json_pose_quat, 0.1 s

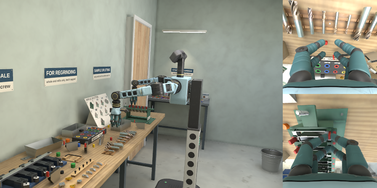R 567 -235 159, 0 6 -100, 0 -100 -6, 0, tips 18 -8 130, 19 7 130, -19 5 130, -19 -5 130. L 434 540 134, 0 0 -100, -8 100 0, 22, tips 19 19 131, 19 -19 131, -19 -19 131, -19 19 131. Base. Camera -247 2139 623, 29 -95 -14, -95 -30 5
{"right": {"position": [0.567, -0.235, 0.159], "rotation": [0.031, -1.000, -0.001, -0.002], "gripper": 0.000, "thumb": [0.018, -0.008, 0.130], "index": [0.019, 0.007, 0.130], "middle": [-0.019, 0.005, 0.130], "ring": [-0.019, -0.005, 0.130]}, "left": {"position": [0.434, 0.540, 0.134], "rotation": [0.001, 0.038, -0.999, -0.001], "gripper": 0.022, "thumb": [0.019, 0.019, 0.131], "index": [0.019, -0.019, 0.131], "middle": [-0.019, -0.019, 0.131], "ring": [-0.019, 0.019, 0.131]}, "base": [0.000, 0.000, 0.000]}

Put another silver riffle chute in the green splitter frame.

{"right": {"position": [0.567, -0.235, 0.160], "rotation": [0.032, -0.999, -0.001, -0.003], "thumb": [0.018, 0.009, 0.120], "index": [0.019, -0.019, 0.114], "middle": [-0.019, -0.020, 0.113], "ring": [-0.019, 0.020, 0.113]}}
